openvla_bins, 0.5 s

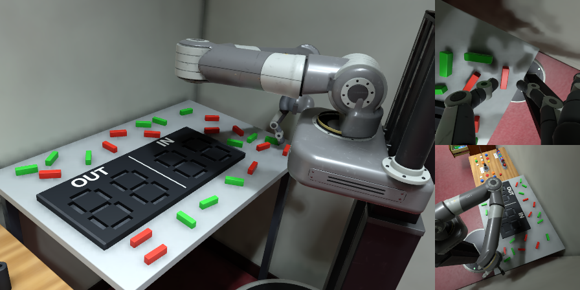R 252 -18 1319, -7 88 47, 96 19 -22, 36, tips 0 -31 176, 30 125 157, 0 29 178, -30 125 157. Camera 1439, 11 -87 -48

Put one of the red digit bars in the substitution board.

123 143 137 125 145 136 39 128 135 128 128 128 128 128 121 128 128 128 128
